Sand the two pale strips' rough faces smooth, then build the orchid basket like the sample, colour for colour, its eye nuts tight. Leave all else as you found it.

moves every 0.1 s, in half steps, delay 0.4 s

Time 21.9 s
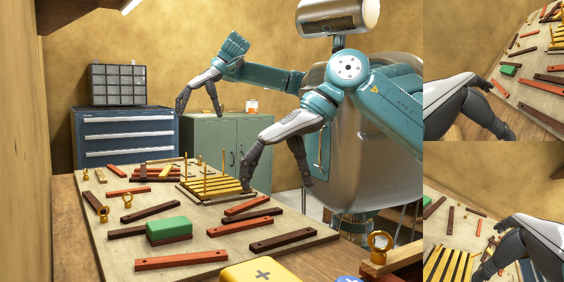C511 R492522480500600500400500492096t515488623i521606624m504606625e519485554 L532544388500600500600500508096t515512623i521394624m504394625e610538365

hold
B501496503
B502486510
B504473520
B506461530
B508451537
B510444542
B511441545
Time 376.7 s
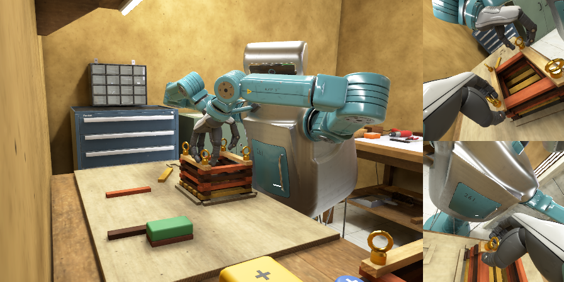C511 R510550504500600501600500503034t515522624i521572625m504571625e464513566 L499551457500600499573499432034t515477624i521428626m504428625e580507410

R502500502502470500500t501504499i500497499m500499499 L497498503500468500500t500490501i500506500m500506500
Rt501508497i500496498m500499499 L498500500502490500500t500497500i500500499m500505499
R502500500500500502500t501512495i500494497m500498498 Lt500499499i500503499m500502499
Rt501514496i500492498m500496499 Lt500495498i500507499m500503499
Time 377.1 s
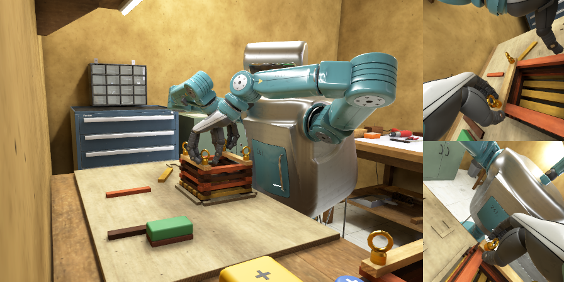C511 R511551504500600500579500561025t515527625i521567626m504566626e471515551 L498551458500600500599500488025t515474624i521434626m504433626e582497414

Lt501490497i499509498m500503499
hold
R500498500500512500500 L502500498500512500500t501489497i499508498m500504499
R500498500500534500500 L505500497500532500500t501488496i500509497
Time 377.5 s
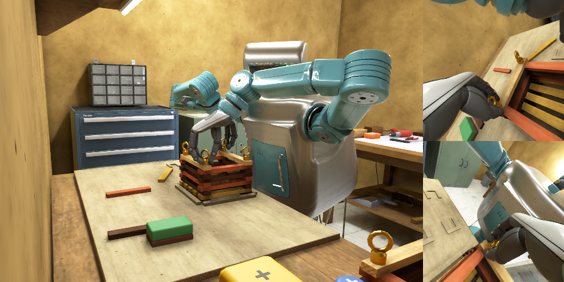C511 R511551504500600501570499572013t515533624i521561624m504561624e473513548 L498551459500600501600500502013t515467625i521438625m504440626e580497414

R498498500500556500500t502509497i499495498e478490542 L505500497500556500500t501487496i500510497
R498498500500574500500t502507498i499496498m500499499 L503500497500574500500i499511496m501504498
R498498502498582502500t503507498m500498499 L503498497500582500500t499489496
R498498502498584502500t503508498i499494498e473488578 L501498496500584500500t499490497i499510497
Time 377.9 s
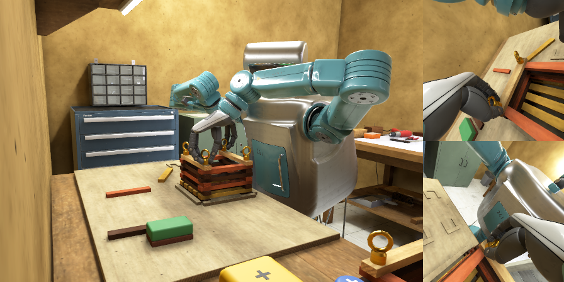C511 R511551504500600501572500569011t515534624i522560625m504561624e472513549 L498551459500600501600500499010t515466624i521440626m504442625e581497414

R500498500498586500500t502509497i499493498m500496499 L501500496500586500500
R500500500500586500500i499492498m500495498e484478581 L499498496500586500500
R500500500500586500500i500493498 L498500498500586500500t498491497
R500498498498586500500e502460576 L498500498500586500500t498492497i499509496e431516516
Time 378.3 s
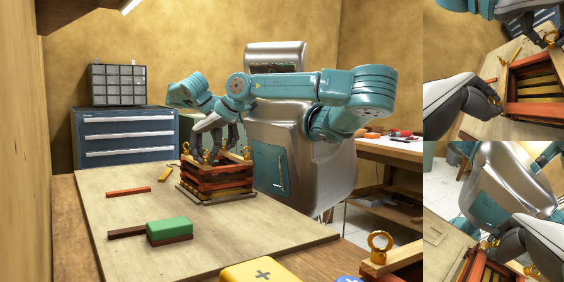C511 R511551505500600501596500527012t515535623i521561625m504562625e467512560 L498551458500600500588500452008t517464624i521440626m504442625e582505411

R500498498498586500500 L498498498500586500500t498493498i499509497m500504499
R500498498498586500500e521436562 L497498497500586500500e424504530
R502500498498586500500t500510497m501495498 L497498497500584500500
R503498497498586500500e554402534 L498500500500584500500t498494498i499508497m501503498
